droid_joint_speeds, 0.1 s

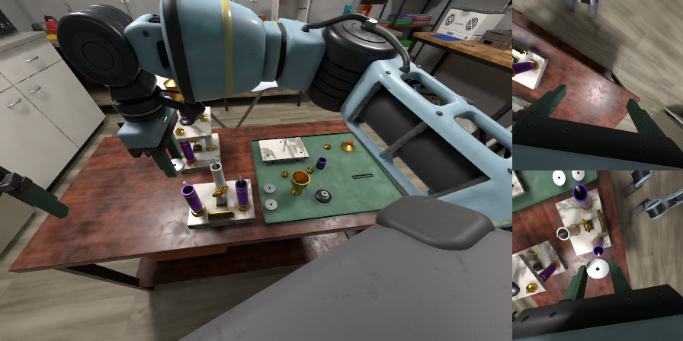R joints 135 9 -88 83 101 -95 7, 510 15 241, 1 0 -100, -93 38 -1, 38. L joints 129 53 -78 110 -80 104 -122, 477 265 246, 0 0 -100, 0 100 0, 110. Torso joints 330. Base. Head -26 49. Camera 209 -34 507, 59 -28 -76, -44 -90 0

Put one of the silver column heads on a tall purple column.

[-0.12, 0.04, -0.03, 0.09, -0.07, 0.08, 0.03, 0.69, 0.00, -0.01, 0.00, 0.00, 0.00, 0.00, 0.01, 0.00, 0.000, 0.000, 0.000, 0.00, 0.00, 0.00]
